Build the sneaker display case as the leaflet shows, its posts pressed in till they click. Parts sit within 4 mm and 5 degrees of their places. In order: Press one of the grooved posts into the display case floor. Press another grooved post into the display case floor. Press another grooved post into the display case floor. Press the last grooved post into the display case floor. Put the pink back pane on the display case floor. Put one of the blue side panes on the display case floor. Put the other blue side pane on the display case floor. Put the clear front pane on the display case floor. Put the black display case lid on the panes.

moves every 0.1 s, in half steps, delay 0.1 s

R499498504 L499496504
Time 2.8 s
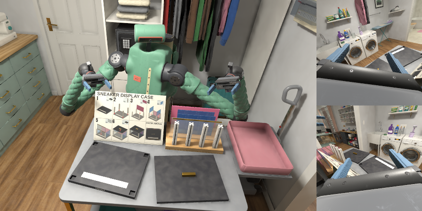C537 R428658492558507419421479442110e335757572 L579634456444507418427542554110e659737544

R500496503 L499494504
R499488501e501494499 L499488504e500490500
R499478501e503484500 L500478503e500480500
R499468504e503474503 L500468503e499470501
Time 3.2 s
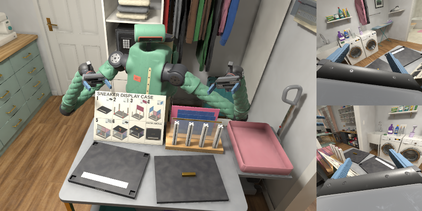C537 R428657492558507419421480442110e335757572 L579633456444507418427542554110e659736544

R499462504e503466500 L499460504e500464503
R499452504e503458497 L497452503e501454499
R497446503e501452493 L497444503e503448497
R497440503e500448489 L499440504e504442496
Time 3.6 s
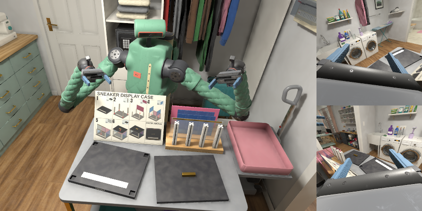C537 R428648492558507419421480442110e335749572 L579624456444507418427542554110e659728544

R499446501e501452493 L499446504e503448497
R500452503e501458499 L500452503e500454500
R499458504e503460503 L499454501e499458501
R499454504e503458500 L499452504e501454501
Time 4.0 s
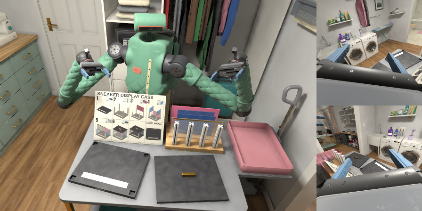C537 R428638492558507419421480442110e335739571 L579614456444507418427542554110e660718543

R499452504e503458497 L499452504e501454501
R499454504e503458497 L499452504e501456501
R497452503e503458497 L497452503e501454499
R499456501e503462500 L499454504e500458500
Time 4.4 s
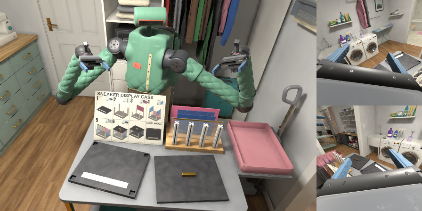C537 R428629492558507419421480442110e335729571 L579605456444507418427542554110e660708543

R499452501e503458497 L499452504e500454500
R499456504e503460500 L499454504e501458501
R499454504e503460497 L499452504e500454500
R499456504e503460500 L499454504e500456500
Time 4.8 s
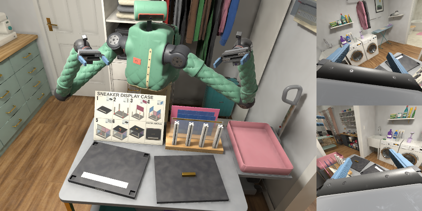C537 R428620492558507419421480442110e335720571 L579596456444507418427542554110e660700543

R499456504e503462500 L497456503e501458501
R499454504e503458500 L497454503e501456501
R499452504e503456497 L499450504e500454500
R499454504e503458500 L499452504e500456500
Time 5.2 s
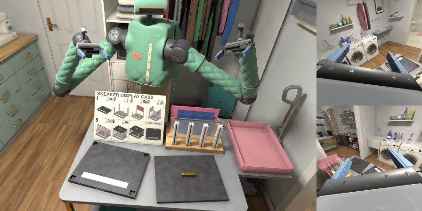C537 R428611492558507419421480442110e335711571 L579587456444507418427542554110e660690543

R497452503e503458497 L499452504e501454501
R499454501e504460499 L499454504e501454501
R499456504e504460499 L499454504e500456500
R499454504e503460500 L499454504e500456500
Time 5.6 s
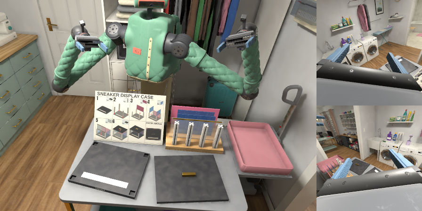C537 R428602492558507419421480442110e335702571 L579578456444507418427542554110e660681543

R499456504e503460503 L499456504e500458503
R499466504e506468508 L499464504e497466506
R499476504e506480506 L499474504e499476504
Re504490501 L499484504
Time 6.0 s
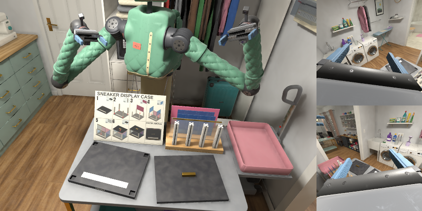C537 R428594492558507419421480442110e335694572 L579570456444507418427542554110e659673544

R499494501
hold
hold
hold
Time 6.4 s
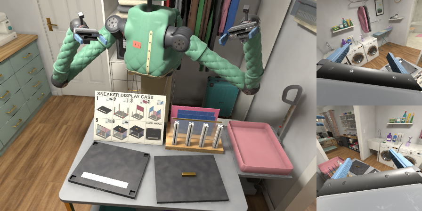C537 R428593491558507419421480442110e335692572 L579569456444507418427542554110e659672544

hold
B496500500
B483500500
B467500500
B457500500
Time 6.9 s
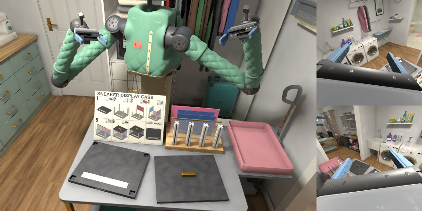C537 R428594492558507419421480442110e336692574 L579570457444508418427542554110e660672547

B458500500
B467500500
L491502486 B482500500
hold
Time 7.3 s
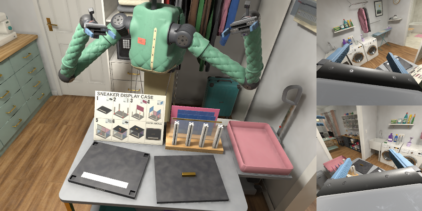C537 R436591512558507419421479442110e342692589 L587568477444506418427543553110e666672562

hold
hold
hold
R506488525
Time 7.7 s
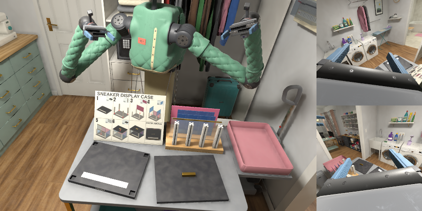C537 R434594508558508419421480442110e342693591 L585570472444508418427542554110e667671563

hold
hold
hold
hold
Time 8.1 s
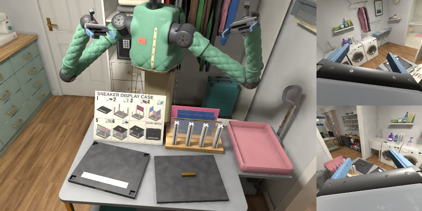C537 R436593511558507419421479442110e342692591 L587569476444507418427542553110e667672563

hold
hold
L499496507
L494498506501500501500
